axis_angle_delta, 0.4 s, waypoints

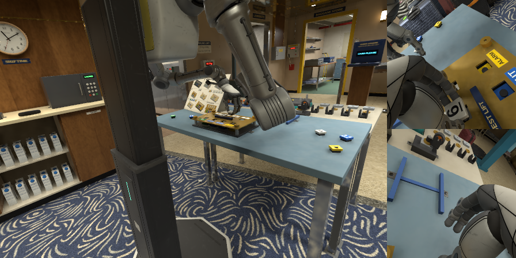R 518 -203 948, 0 1 -100, 92 -39 -1, 44, tips 14 21 134, 26 81 136, 7 81 135, -11 43 72. L 458 1 935, -1 2 -100, -1 100 2, 27, tips 15 -30 134, 26 -72 135, 7 -73 135, -11 -46 60. Base. Camera -352 -622 1196, 61 72 -33, 74 -66 -9

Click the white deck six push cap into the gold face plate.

right position: 2.0 -11.2 0.0; rotation: -0.07 -0.04 -1.00 10.3; gripper: 4.4; thumb: 0.0 0.0 0.0; index: 0.0 0.0 0.0; middle: 0.0 0.0 0.0; ring: 0.0 0.0 0.0
left position: 0.2 -0.7 -1.8; rotation: -0.76 -0.54 0.36 0.5; gripper: 1.2; thumb: 0.3 -2.0 -0.6; index: -0.2 1.1 -0.3; middle: -0.1 1.0 -0.3; ring: -0.1 0.0 0.0
base: 0.0 0.0 0.1
